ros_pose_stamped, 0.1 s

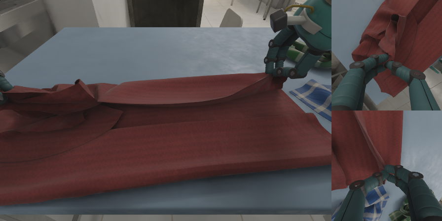R 501 -240 863, 34 1 -94, 94 10 34, 0, tips 0 -4 142, 12 4 144, -12 6 145. L 358 224 912, 38 0 -93, -72 -63 -29, 0, tips 0 5 142, 12 -5 144, -12 -7 145. Base. Head 0 45. Camera 190 0 1048, 71 0 -70, 0 -100 0
right_pose: {position: {x: 0.5012, y: -0.2398, z: 0.8627}, orientation: {x: 0.661, y: 0.730, z: 0.117, w: 0.124}}
right_gripper: {position: 0.0000}
right_thumb: {thumb_x: 0.0000, thumb_y: -0.0035, thumb_z: 0.1425}
right_index: {index_x: 0.0115, index_y: 0.0037, index_z: 0.1439}
right_middle: {middle_x: -0.0115, middle_y: 0.0059, middle_z: 0.1447}
left_pose: {position: {x: 0.3578, y: 0.2241, z: 0.9122}, orientation: {x: -0.885, y: 0.423, z: -0.174, w: 0.082}}
left_gripper: {position: 0.0000}
left_thumb: {thumb_x: 0.0000, thumb_y: 0.0050, thumb_z: 0.1423}
left_index: {index_x: 0.0115, index_y: -0.0047, index_z: 0.1440}
left_middle: {middle_x: -0.0115, middle_y: -0.0070, middle_z: 0.1446}
base: {forward: 0.0000, left: 0.0000, turn_left: 0.000}
head: {pan: -0.002, tilt: 0.780}

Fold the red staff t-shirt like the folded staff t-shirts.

right_pose: {position: {x: 0.4947, y: -0.2403, z: 0.8552}, orientation: {x: 0.660, y: 0.729, z: 0.124, w: 0.130}}
right_thumb: {thumb_x: 0.0000, thumb_y: 0.0130, thumb_z: 0.1322}
right_index: {index_x: 0.0115, index_y: -0.0085, index_z: 0.1378}
right_middle: {middle_x: -0.0115, middle_y: -0.0092, middle_z: 0.1373}
left_pose: {position: {x: 0.3466, y: 0.2238, z: 0.8958}, orientation: {x: -0.878, y: 0.437, z: -0.175, w: 0.086}}
left_thumb: {thumb_x: 0.0000, thumb_y: -0.0115, thumb_z: 0.1330}
left_index: {index_x: 0.0115, index_y: 0.0082, index_z: 0.1374}
left_middle: {middle_x: -0.0115, middle_y: 0.0073, middle_z: 0.1375}
